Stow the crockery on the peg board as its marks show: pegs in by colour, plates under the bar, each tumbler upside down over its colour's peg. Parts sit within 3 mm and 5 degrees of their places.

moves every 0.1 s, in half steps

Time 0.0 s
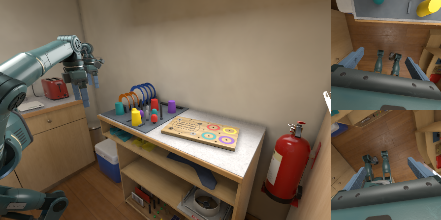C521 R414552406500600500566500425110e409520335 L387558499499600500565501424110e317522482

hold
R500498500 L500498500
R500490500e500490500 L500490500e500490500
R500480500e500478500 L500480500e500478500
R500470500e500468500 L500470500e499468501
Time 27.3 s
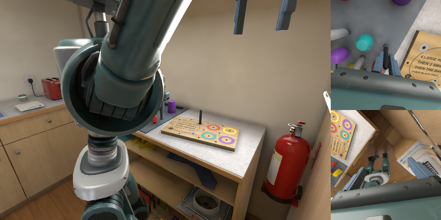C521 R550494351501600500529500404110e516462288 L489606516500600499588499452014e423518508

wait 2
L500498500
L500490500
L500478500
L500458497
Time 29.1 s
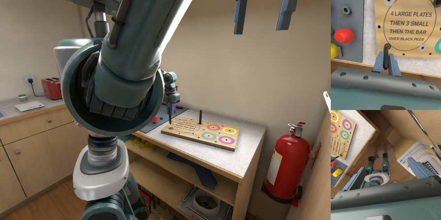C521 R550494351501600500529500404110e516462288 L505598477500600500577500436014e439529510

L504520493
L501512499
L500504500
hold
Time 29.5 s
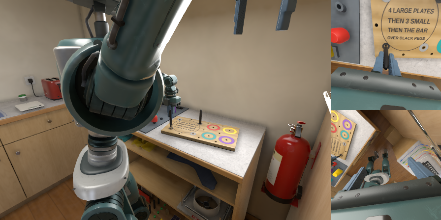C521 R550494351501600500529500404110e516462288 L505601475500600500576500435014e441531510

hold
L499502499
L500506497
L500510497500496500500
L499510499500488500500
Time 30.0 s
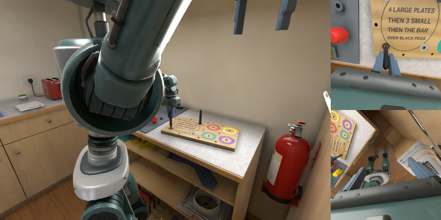C521 R550494351501600500529500404110e516462288 L505602475500600500577500436014e441531510

L499510499500482500500
L500510500500482500500
L500510500500482500500
L500510500500480500500
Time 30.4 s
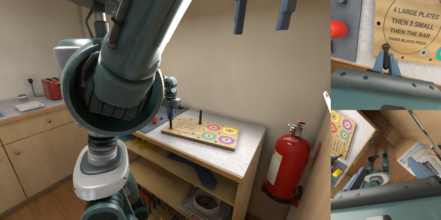C521 R550494351501600500529500404110e516462288 L505604475500600500584500446014e441532510

L500510500500480500500
L500510500500482500500
L500510500500482500500
L500510500500480500500
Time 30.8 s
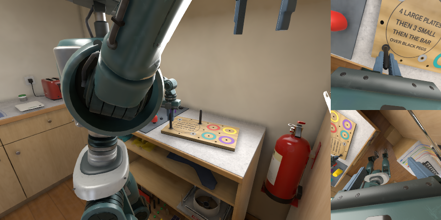C521 R550494351501600500529500404110e516462288 L505607475500600500591500459014e441533510

L500508500500484500500
hold
L500504500
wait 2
L500500500
hold
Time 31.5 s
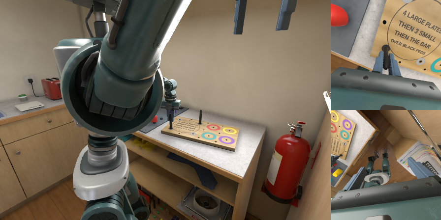C521 R550494351501600500529500404110e516462288 L505607475500600500594500466014e442533510

hold
hold
L500500500500500500524
hold
hold
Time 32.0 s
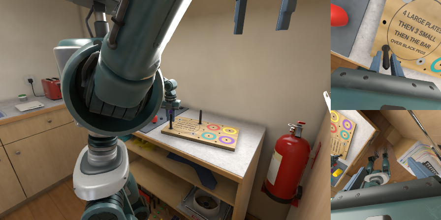C521 R550494351501600500529500404110e516462288 L505607475500600500594500466029e442533510

hold
hold
hold
L500498500
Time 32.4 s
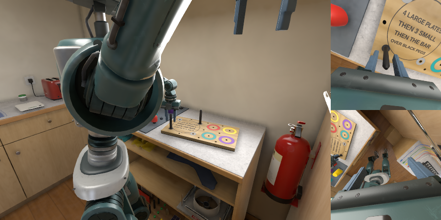C521 R550494351501600500529500404110e516462288 L505607475500600500594500466038e442533510

L500490500
L500476500
L500458500
L499444504
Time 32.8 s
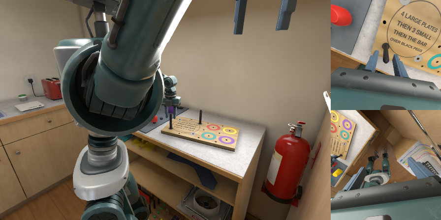C521 R550494351501600500529500404110e516462288 L505601475500600500594500466038e441531510

L493436510501498501500
L484442521501496501500
L472460540500492500500
L461480560500488500500
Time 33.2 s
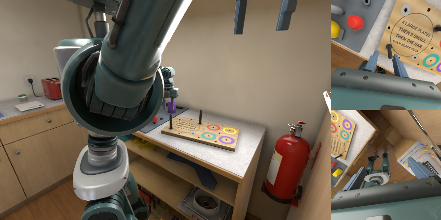C521 R550494351501600500529500404110e516462288 L502591480500600501595500469038e434525510

L448500575500484500500
L442510587500484500500
L439514589500482500500
L439514589500482500500
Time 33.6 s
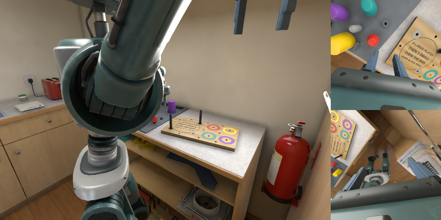C521 R550494351501600500529500404110e516462288 L489592499500600500598500482038e419515507

L439514589500482500500
L440514588500482500500e458474479
L440514588500482500500
L442514589500482500500
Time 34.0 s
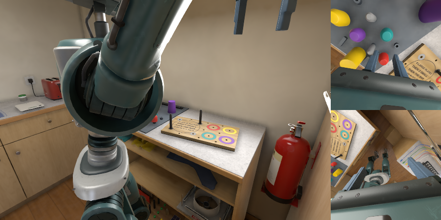C521 R550494351501600500529500404110e516462288 L476595518500600500600500495038e411508502

L440514588501484501500
L446516580501484501500
L456518564500486500500
L469520546500490500500
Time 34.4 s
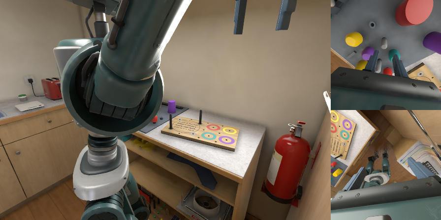C521 R550493351501600500529500404110e516462288 L465599534500600500600500506038e409507501

L483516525
L493512510
hold
L499502501
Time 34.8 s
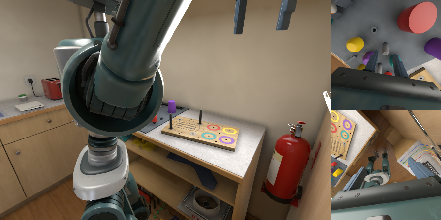C521 R550494351501600500529500404110e516462288 L464601536500600500600500507038e410507502

hold
L500500500
hold
L500506500
L499516499
L499528499
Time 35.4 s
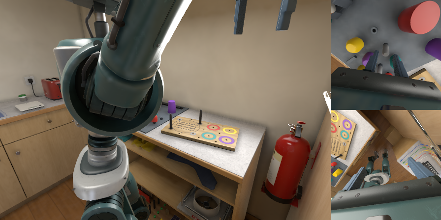C521 R550494351501600500529500404110e516462288 L464602536500600500600500507038e410508502

L500536500
L500542500
L500540500
L500528500
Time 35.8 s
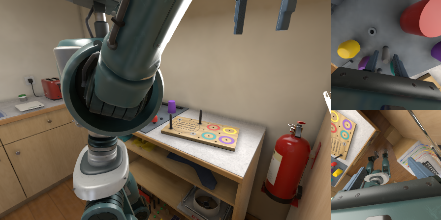C521 R550494351501600500529500404110e516462288 L463610536500600500600500507038e413510504

L500516500
hold
hold
hold
L500500500500500500462
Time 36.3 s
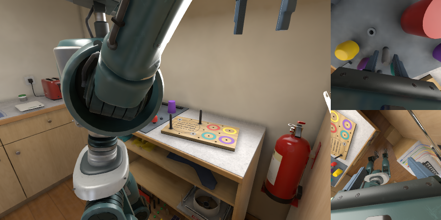C521 R550494351501600500529500404110e516462288 L463613536500600500600500507038e414511504

hold
hold
hold
hold
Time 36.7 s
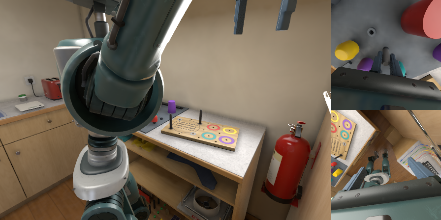C521 R550494351501600500529500404110e516462288 L463613536500600500600500507020e414511504

hold
L500496500
L500486500
L500470500
L500452500
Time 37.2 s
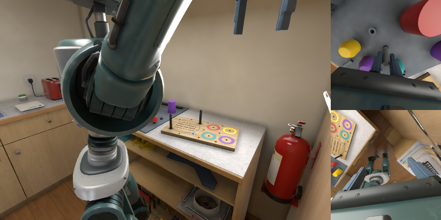C521 R550494351501600500529500404110e516462288 L463608536500600500600500507020e413510504

L501436499
L510430493
L524436488500504500500e483498491
L546454478500508500500e499510501
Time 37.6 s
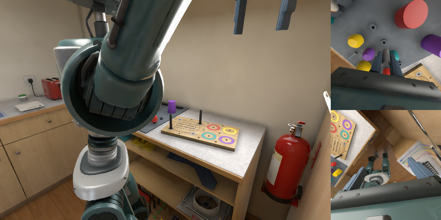C521 R550493351501600500529500404110e516462288 L467595534500600500600500505020e408507501

L569476467500512500500
L587494458499516501500
L596504452500516500500
L600506451500518500500
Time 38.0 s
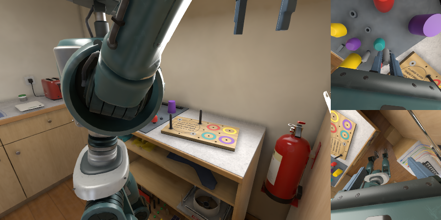C521 R550494351501600500529500404110e516462288 L483593526499600500600501496020e416512505

L601506450499518499500
L600506451499518499500
L600506451501516499500
L599506452501516499500
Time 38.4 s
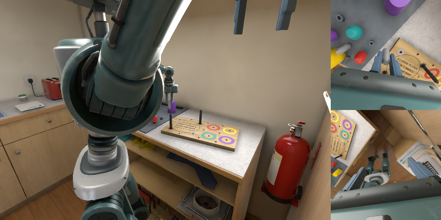C521 R550494351501600500529500404110e516462288 L504594516500600500598500483019e431523510

L590512455500516500500
L573524463500514500500
L554536473501510499500
L530546485
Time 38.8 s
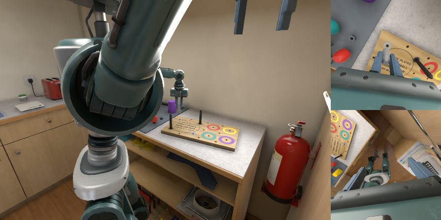C521 R550494351501600500529500404110e516462288 L521600507500600501596500473019e446532510

L513548493499502499500
L504536499
L500522500
hold
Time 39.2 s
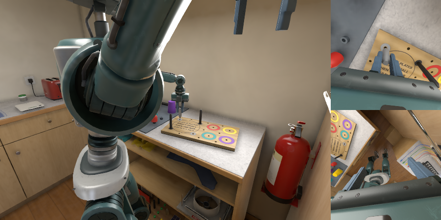C521 R550493351501600500529500404110e516462288 L522607507500600500596500472019e449535509

hold
hold
L500502500
L500506500
L499510501500498500500
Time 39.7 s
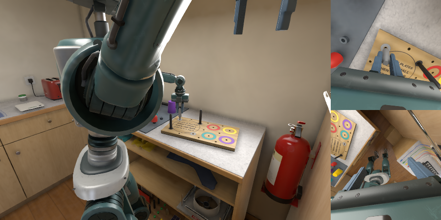C521 R550494351501600500529500404110e516462288 L522608507500600500596500472019e449536509

L499510501500490500500
L500510500500484500500
L500510500500480500500
L500510500500480500500
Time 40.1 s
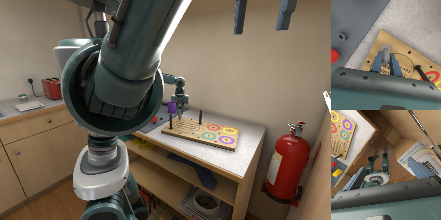C521 R550494351501600500529500404110e516462288 L522610507500600500598500482019e449536509

L500510500500480500500
L500510500500482500500
L500510500500482500500
L501508501500482500500
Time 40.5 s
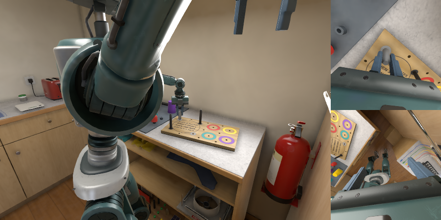C521 R550494351501600500529500404110e516462288 L521612507500600500600500498019e449537509

L501508501500482500500
L500508500500484500500
hold
hold
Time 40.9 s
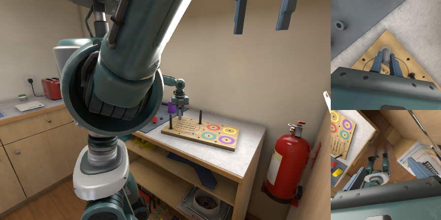C521 R550493351501600500529500404110e516462288 L522613507500600500600500506019e449538509

L500500500
hold
hold
hold
L500500500500500500518
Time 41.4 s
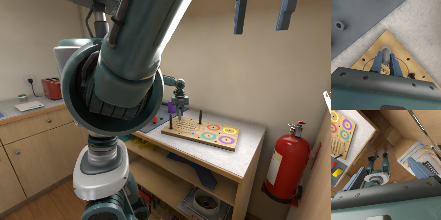C521 R550494351501600500529500404110e516462288 L522613507500600500600500506019e449538509

hold
hold
hold
hold
L500496500
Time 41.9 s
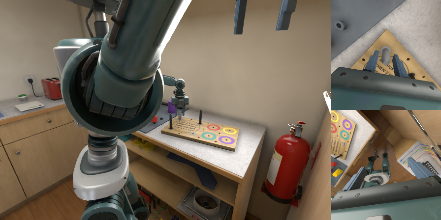C521 R550494351501600500529500404110e516462288 L522613507500600500600500506037e449538509

L500488500
L500472500
L497452500
L486442503
